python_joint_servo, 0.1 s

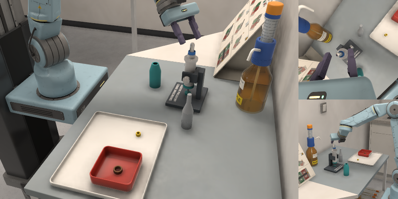R joints 26 9 31 113 -67 46 -108, 551 -70 215, 53 -42 -74, -66 -75 -4, 44. Torso joints 377. Camera 664 -800 544, -22 78 -59, 96 28 0
arm.servo_j([0.460, 0.150, 0.547, 1.968, -1.173, 0.795, -1.887])
arm.gripper.move(0.044)
torso.move(0.377)

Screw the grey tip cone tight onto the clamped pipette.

arm.servo_j([0.506, 0.191, 0.544, 1.869, -1.022, 0.891, -2.026])
